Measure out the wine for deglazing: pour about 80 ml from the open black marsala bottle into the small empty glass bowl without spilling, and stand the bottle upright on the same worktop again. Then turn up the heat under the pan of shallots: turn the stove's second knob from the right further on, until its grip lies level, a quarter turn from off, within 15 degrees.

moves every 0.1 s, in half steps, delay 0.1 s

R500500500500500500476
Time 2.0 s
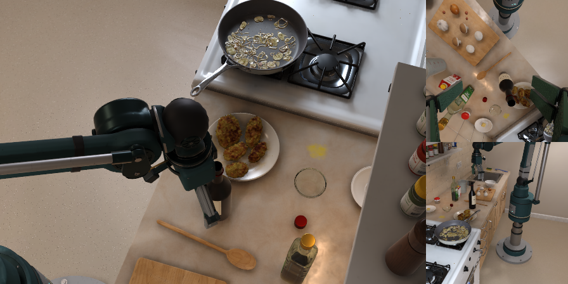C563 R486782362500600500457500590164e338660319

R495500505498502498500
R488498513497502496500
R481496524495506489500
R476498533492510485500
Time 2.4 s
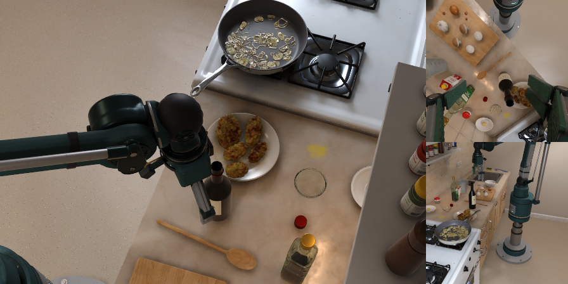C563 R484782364503600498459503591141e337660319

R475504541491514479500
R481512542491518475500
R485520536493520475500
R496528534497522475500
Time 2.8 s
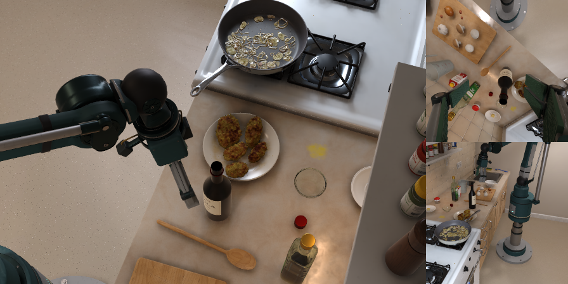C563 R479783373519597488472517595140e329661313

R500530528497522475500
R501530526497522473500
R503532527497522473500
R503532527497522475500
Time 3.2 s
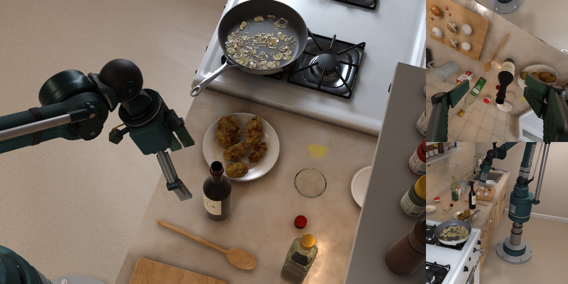C563 R479790379536591479494524597140e331661310

R504530529497522475500
R502530529495522475500
R501530526495522475500
R502532529497524475500
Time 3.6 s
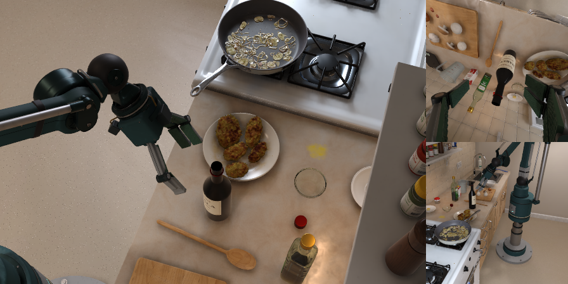C563 R480797385549581468517527595140e340660314

R503530527497524477500
R504530529495522477500
R501530526495524477500
R500532528495524477500
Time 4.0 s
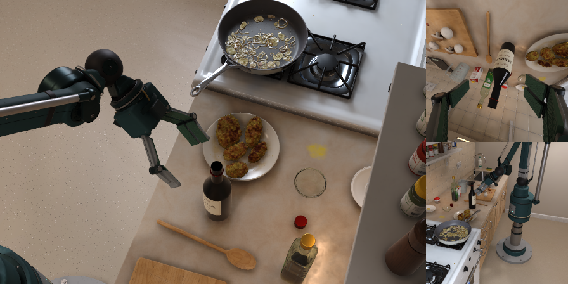C563 R480804391558569456539524589140e353659327

R502532529495524477500
R502532529495524477500
R503530527495526477500
R503530527495526479500
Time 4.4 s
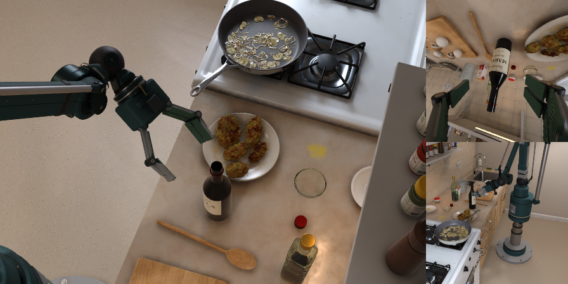C563 R480811398562554443559517579140e368663348

R502532529495526479500
R502532529493526477500
R503530527495524479500
R501526520496520481500
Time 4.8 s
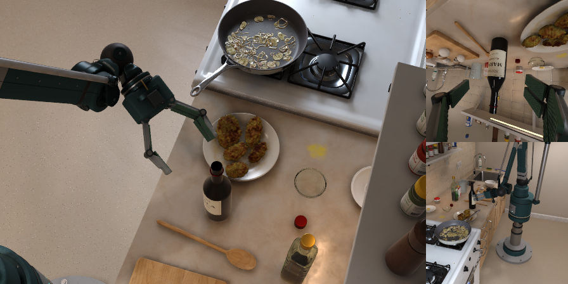C563 R481818404559540430574506566140e381671371

R500518516496516487500
R500512512497512492500
R501506504
R500502502500502500500
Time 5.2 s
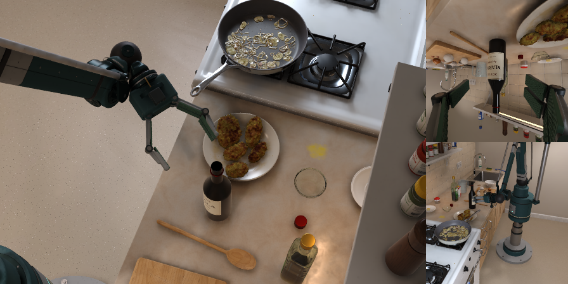C563 R481822407555532423581500558140e389679385

R500502500
hold
hold
hold
R505502493498500500500
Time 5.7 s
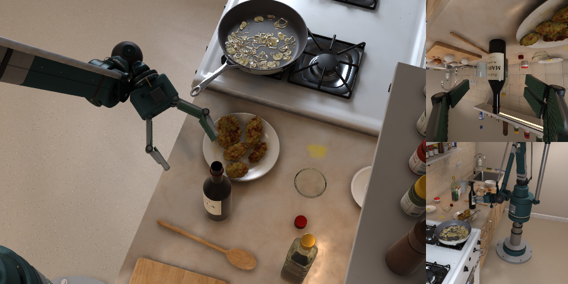C563 R481822407555533423581500558140e389679386

R510506483496498498500
R517514474493496493500
R523518465489494491500
R530524453487494490500
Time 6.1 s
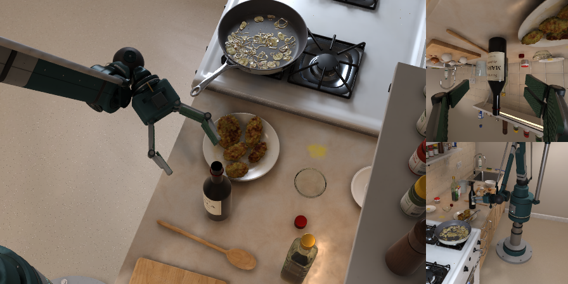C563 R483823403557529423581500559140e392681387

R535524444485492490500
R537524446485494490500
R532520452489496491500
R530516457493498493500
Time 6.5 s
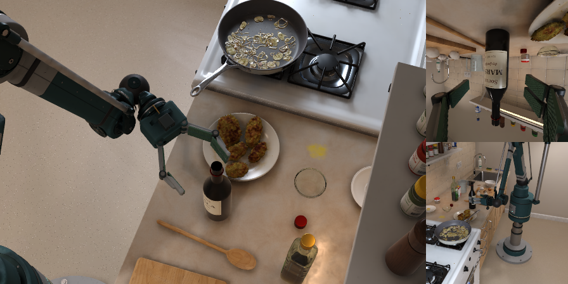C563 R491829392563516424577500564140e402688393

R527512461495498495500
R526508471
R519506478498500500500
R514504486
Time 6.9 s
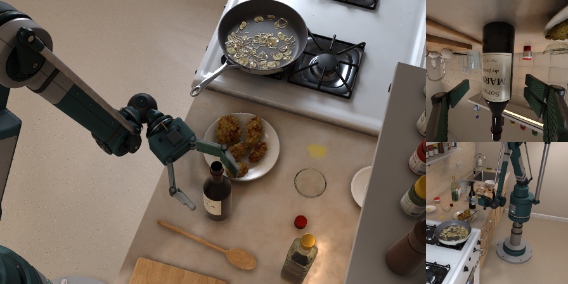C563 R497831383565510424576500565140e409692394

R509502491
R503500494500500498500
hold
R500500500
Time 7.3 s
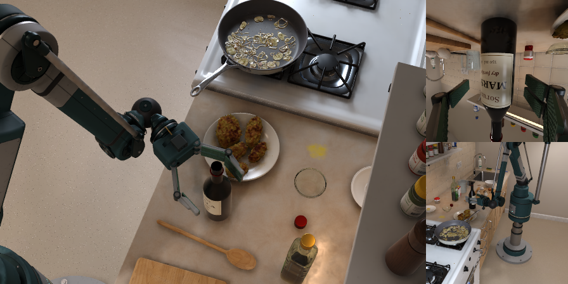C563 R499832381565509424576500565140e411693394

hold
R500500500500500502460
R500500500500500500460
R500500500500500500460
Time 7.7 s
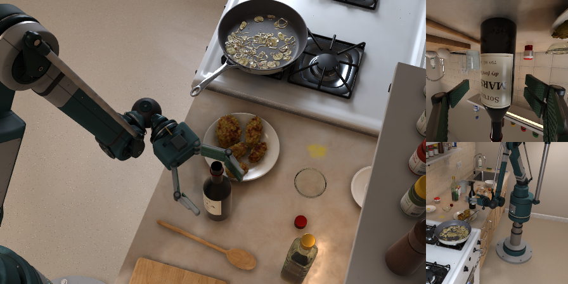C563 R499832381565509424576500565140e411693394

hold
hold
R500500500500500500460
R500500500500500500460
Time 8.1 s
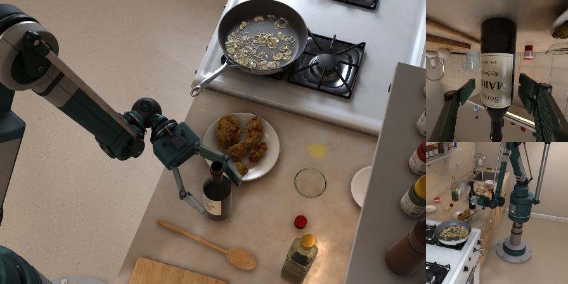C563 R499832381565509424576500565103e411693394

R500500500500500500460
R500500500500500500460
R500500500500500500460
R500500500500500500460
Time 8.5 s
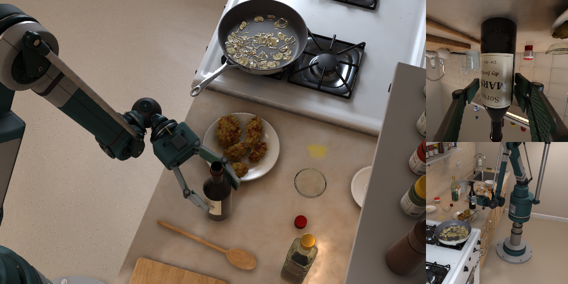C563 R499832381565509424576500565084e411693394

R500500500500500500490
R500500500500500500490
R500500500500500500490
hold
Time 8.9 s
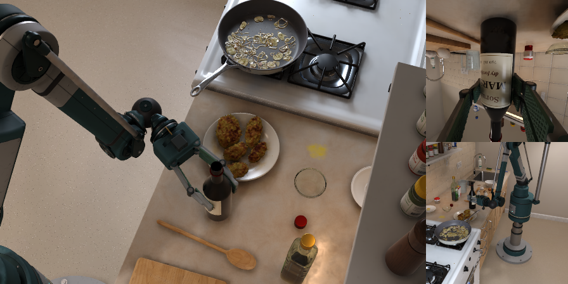C563 R499832381565509424576500565072e411693394

hold
hold
hold
hold
R500494498
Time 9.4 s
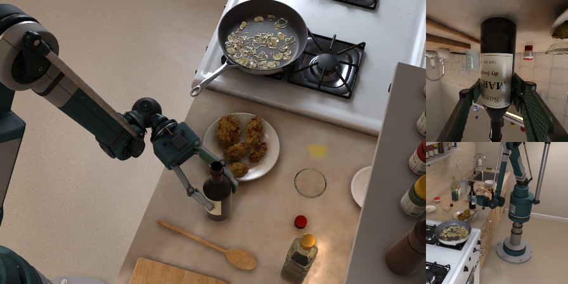C563 R499832381565509424576500565072e411693394

R504486501
R512472502497496506500
R524466505497492512500
R538462505496486516500
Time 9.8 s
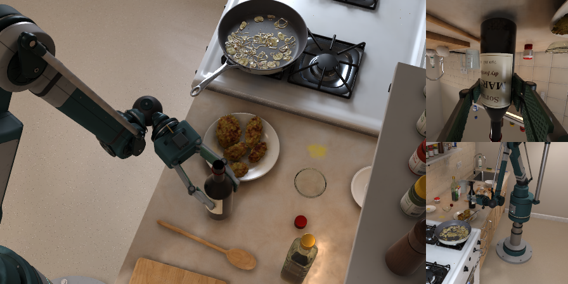C563 R501829381565510424576502565072e410690391

R548468506492482519500
R552480503491478523500
R554494505491476525500
R552500503491476527500
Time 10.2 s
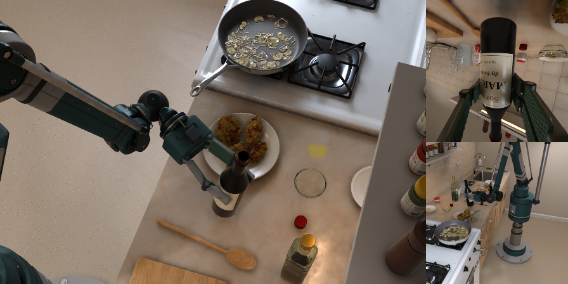C563 R511824382570518431567517572072e405683380

R552504503491476527500
R550506500492476529500
R550506502492476529500
R548504502493476527500
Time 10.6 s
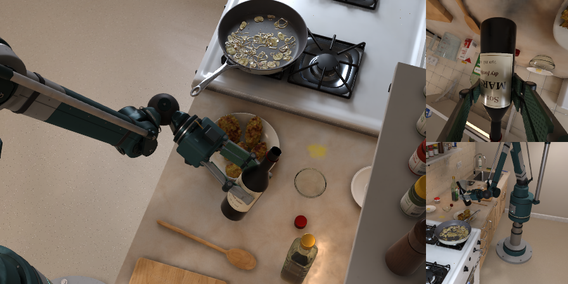C563 R523825383575529441549535580072e404679372

R548506502493476527500
R537508497490480529500
R527512493488484531500
R509516489486488530500
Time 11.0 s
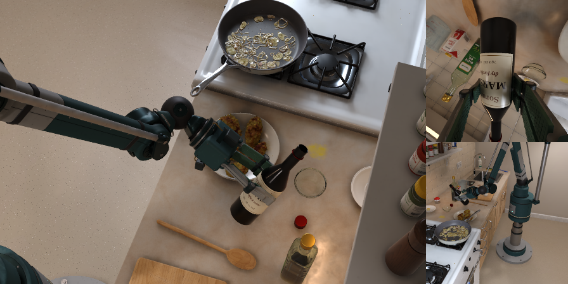C563 R533828382576543450527549583072e403676364

R498518484484492530500
R486522480484496530500
R482526480482500532500
R482526484482502532500
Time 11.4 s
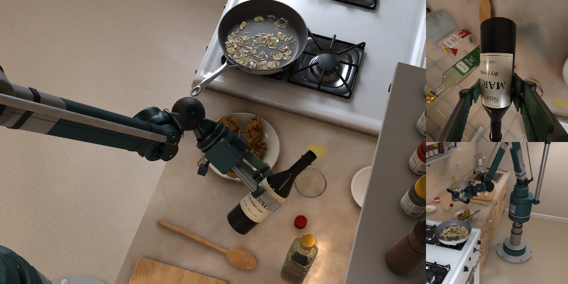C563 R533833379567554449509562578072e404675362

R484528486482502532500
R485528488482500532500
R487530492482500532500
R489526495484502528500
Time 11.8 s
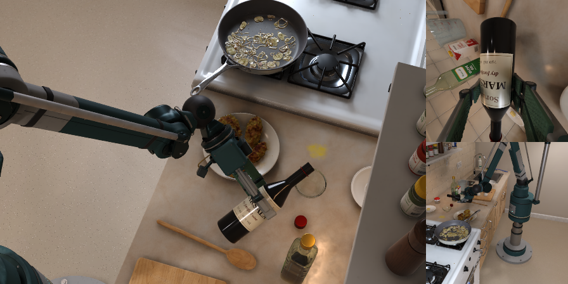C563 R529840375554560441493573568072e409678364

R490522497487502525500
R492516497490502519500
R496510498493500511500
hold
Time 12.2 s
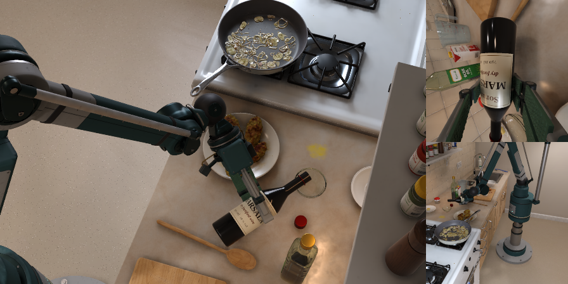C563 R527845374543562434480578560072e415682368

hold
hold
hold
R498496500498500504500
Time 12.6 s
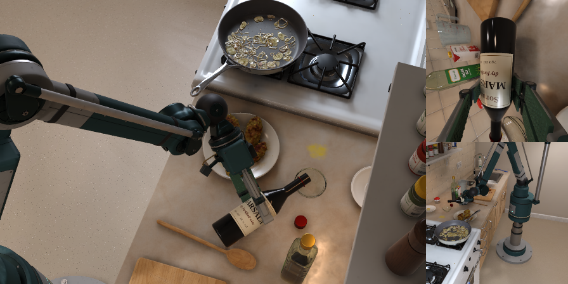C563 R527846374542562433479578559072e416683369

hold
R500496502
hold
hold
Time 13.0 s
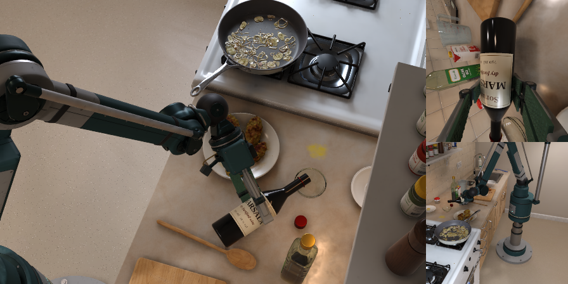C563 R527846374541562433478578559072e416683369

hold
hold
hold
hold
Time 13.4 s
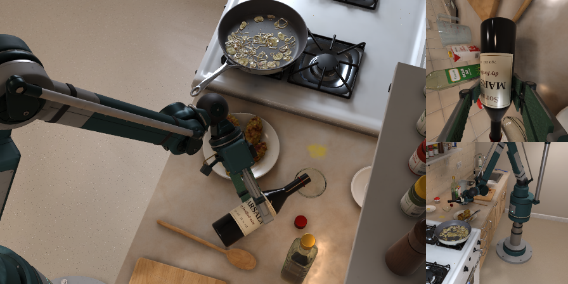C563 R527846374541562433478578559072e416683369

hold
hold
hold
hold
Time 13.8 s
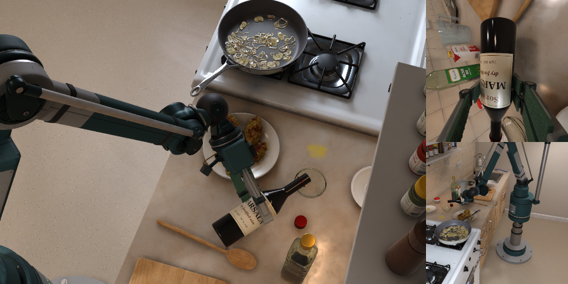C563 R527846374541562433478578559072e416683369

hold
R498500502498500504500
R498502502497500506500
R500502502497500506500
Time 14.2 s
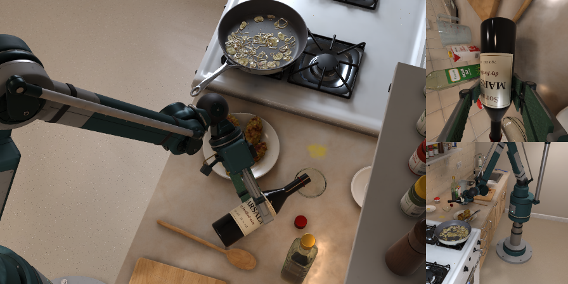C563 R527846374541562433477578558072e416683369

R498502502497500506500
R498502502495500505500
R498500502495500505500
hold
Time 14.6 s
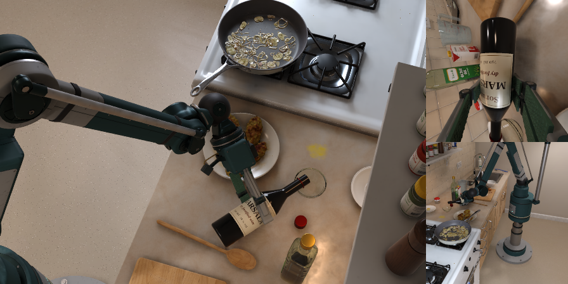C563 R527848374539562432475579556072e418685370

hold
R500498502500500502500
hold
hold
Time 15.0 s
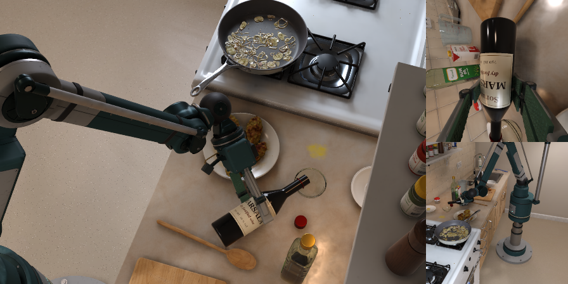C563 R527848374538562431474579556072e418685371

R498494500
hold
hold
hold
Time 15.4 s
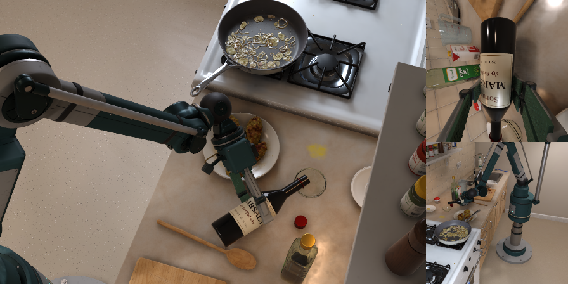C563 R527848374538562431474578556072e418685370

hold
hold
hold
hold
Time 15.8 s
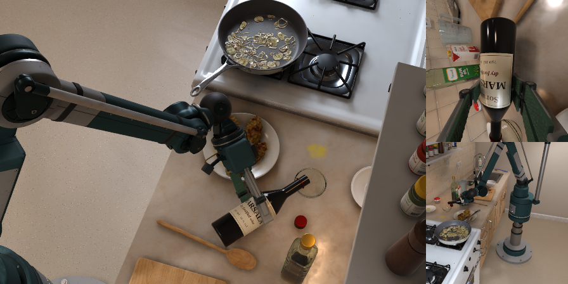C563 R527848374538562431474578556072e418685370

hold
hold
R500496502498500504500
R500494502
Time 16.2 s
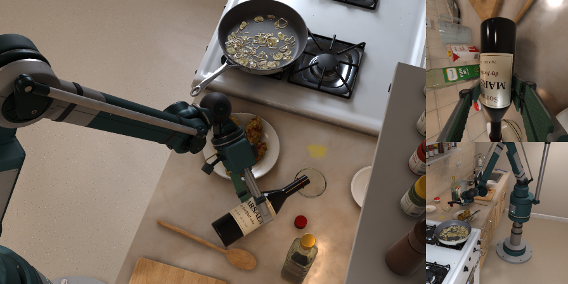C563 R527848374538562431474578556072e418685370

R498492500497500506500
R498492500497500506500
hold
hold
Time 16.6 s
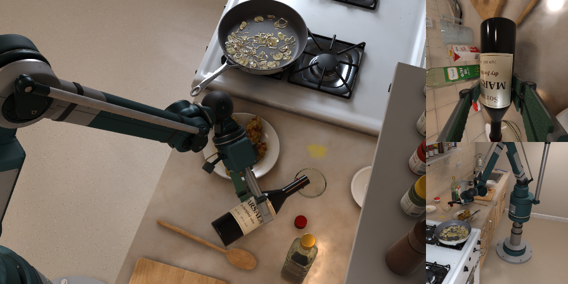C563 R527847374536562431471578555072e418685370

hold
hold
hold
hold
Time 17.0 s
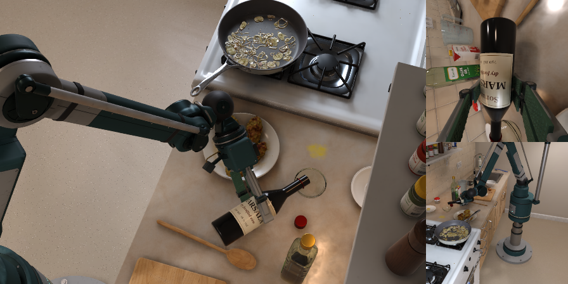C563 R527847374536562430472578555072e418685371

hold
hold
hold
hold
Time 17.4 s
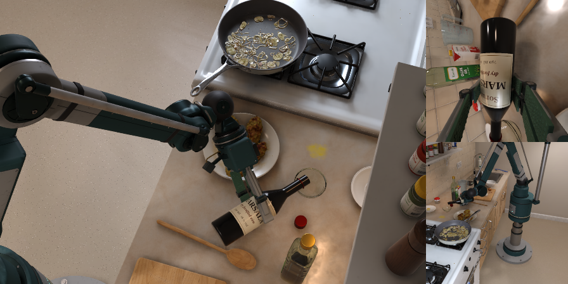C563 R527847374536562430472578555072e418685371

R498494500498500504500
R498492500
R500490502498500504500
R500490502495500505500
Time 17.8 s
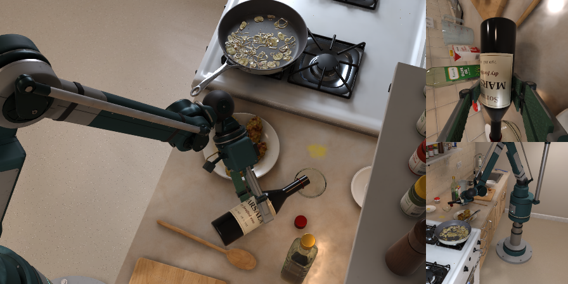C563 R527847374536562430471579555072e418685370

hold
hold
hold
hold
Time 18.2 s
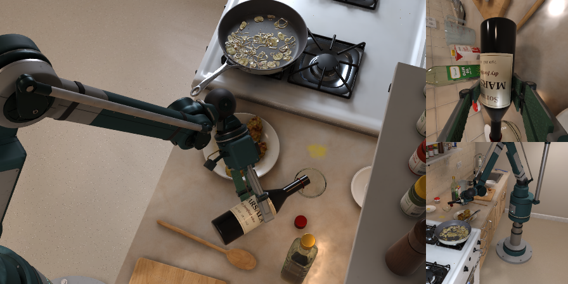C563 R527846374534561429469579553072e418685371

hold
hold
hold
hold
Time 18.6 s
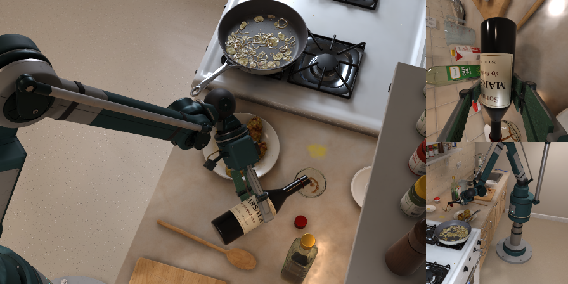C563 R527846374534561429469579553072e418685371

hold
hold
hold
R500494500
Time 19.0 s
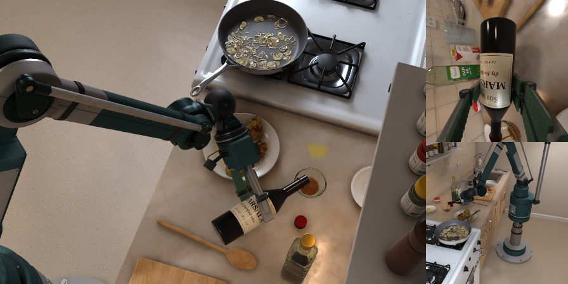C563 R527846374534561429469579553072e418685371

hold
R498494500498500504500
hold
R500496502
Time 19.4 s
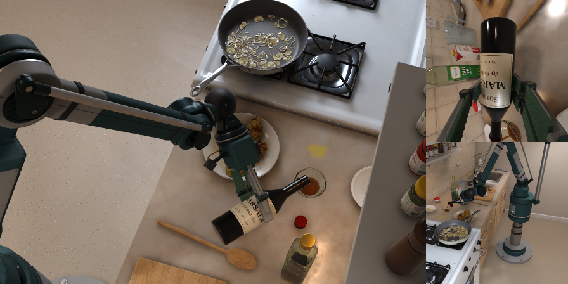C563 R527845374534561429469579553072e418685371

R500496502500500500500
hold
hold
hold
